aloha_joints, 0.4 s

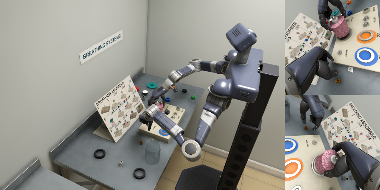R joints 22 70 -88 96 49 -63 38, 483 43 964, 0 0 -100, 76 64 0, 75, tips 15 1 125, 24 91 125, 6 92 125, -10 43 56, -22 41 51. L joints 74 56 -86 100 75 -66 -31, 461 237 929, 0 0 -100, -64 77 0, 20, tips 15 -23 124, 15 -72 125, 7 -44 74, -10 -40 66, -22 -39 60. Torso joints 628. Base. Camera 23 1275 1928, 35 -75 -56, -90 -44 3
[1.297, 0.981, -1.495, 1.737, 1.312, -1.160, -0.543, 0.21, 0.015, -0.023, 0.124, 0.015, -0.072, 0.125, 0.007, -0.044, 0.074, -0.010, -0.040, 0.066, -0.022, -0.039, 0.060, 0.386, 1.226, -1.541, 1.679, 0.855, -1.099, 0.656, 0.78, 0.015, 0.001, 0.125, 0.024, 0.091, 0.125, 0.006, 0.092, 0.125, -0.010, 0.043, 0.056, -0.022, 0.041, 0.051, 0.628, 0.000, 0.000, 0.000]

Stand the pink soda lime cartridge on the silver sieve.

[1.298, 0.979, -1.497, 1.736, 1.311, -1.159, -0.545, 0.21, 0.015, -0.022, 0.124, 0.015, -0.070, 0.125, 0.006, -0.043, 0.073, -0.010, -0.040, 0.065, -0.021, -0.040, 0.059, 0.389, 1.203, -1.562, 1.667, 0.829, -1.075, 0.656, 0.63, 0.017, 0.027, 0.124, 0.022, 0.077, 0.125, 0.006, 0.080, 0.124, -0.010, 0.043, 0.056, -0.022, 0.041, 0.051, 0.629, 0.000, 0.000, 0.000]
